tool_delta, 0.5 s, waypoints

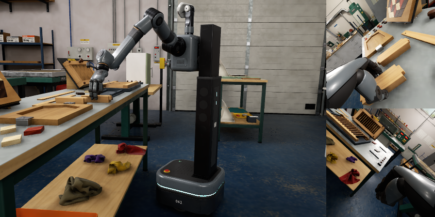R 96 57 2583, -1 100 0, -100 -1 -3, 0, tips 15 38 122, 24 49 124, 6 50 124, -13 51 121. L -334 171 1362, -1 100 0, 7 0 100, 38, tips 16 -20 123, 26 -75 124, 6 -75 125, -13 -41 64. Base. Camera 1051, 0 17 99, 100 -2 0

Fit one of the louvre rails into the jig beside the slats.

R500500500t501504500i500503500m500500500r500500500 L501505436500500501485t505455481i498525493m500525490r500500495 B500500500
